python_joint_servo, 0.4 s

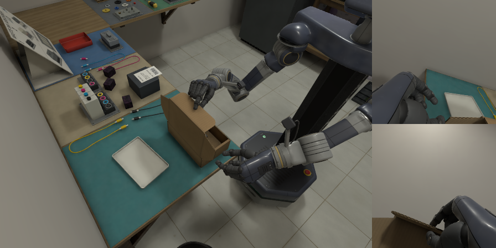R joints 36 37 -31 104 50 -31 -7, 623 -184 1018, 83 42 -37, 41 0 91, 0, tips 17 42 122, 17 66 126, 7 45 63, -10 43 56, -22 41 51. L joints -17 64 15 76 15 -78 45, 682 7 1006, 24 -83 -50, -96 -28 0, 11, tips 15 -28 124, 15 -65 126, 6 -44 74, -10 -40 66, -21 -39 59. Torso joints 397. Base. Camera 965 184 1562, -39 -49 -78, -79 61 1
right.servo_j([0.633, 0.650, -0.535, 1.816, 0.864, -0.549, -0.124])
right.gripper.move(0.000)
right.move_thumb(0.017, 0.042, 0.122)
right.move_index(0.017, 0.066, 0.126)
right.move_middle(0.007, 0.045, 0.063)
right.move_ring(-0.010, 0.043, 0.056)
right.move_little(-0.022, 0.041, 0.051)
left.servo_j([-0.291, 1.110, 0.267, 1.321, 0.261, -1.364, 0.792])
left.gripper.move(0.011)
left.move_thumb(0.015, -0.028, 0.124)
left.move_index(0.015, -0.065, 0.126)
left.move_middle(0.006, -0.044, 0.074)
left.move_ring(-0.010, -0.040, 0.066)
left.move_little(-0.021, -0.039, 0.059)
torso.move(0.397)
base.move(0.000, 0.000, 0.000)

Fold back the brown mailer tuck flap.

right.servo_j([0.632, 0.652, -0.537, 1.807, 0.864, -0.554, -0.125])
right.move_index(0.016, 0.060, 0.125)
right.move_ring(-0.011, 0.043, 0.056)
right.move_little(-0.021, 0.041, 0.051)
left.servo_j([-0.291, 1.111, 0.267, 1.320, 0.261, -1.363, 0.792])
left.move_thumb(0.015, -0.028, 0.125)
left.move_ring(-0.009, -0.040, 0.066)
